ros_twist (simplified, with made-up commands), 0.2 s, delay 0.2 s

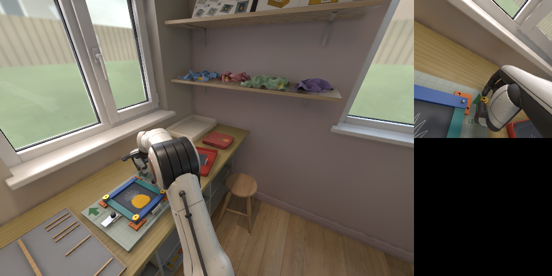R 785 -108 832, 0 1 -100, 100 2 1, 8, tips 25 45 154, 25 85 157, 9 63 92, -14 60 82, -31 59 74. Base. Camera 9 94 1452, 64 -59 -49, -68 -73 0

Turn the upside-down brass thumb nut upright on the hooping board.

twist: {linear: {x: -0.003, y: 0.000, z: 0.001}, angular: {x: -0.29, y: 0.01, z: 0.04}}
gripper: {position: 0.000}
thumb: {thumb_x: 0.000, thumb_y: 0.000, thumb_z: 0.000}
index: {index_x: 0.000, index_y: 0.000, index_z: 0.000}
middle: {middle_x: 0.000, middle_y: 0.000, middle_z: 0.000}
ring: {ring_x: 0.000, ring_y: 0.000, ring_z: 0.000}
little: {little_x: 0.000, little_y: 0.000, little_z: 0.000}
cmd_vel: {linear: {x: 0.000, y: 0.000}, angular: {z: 0.00}}
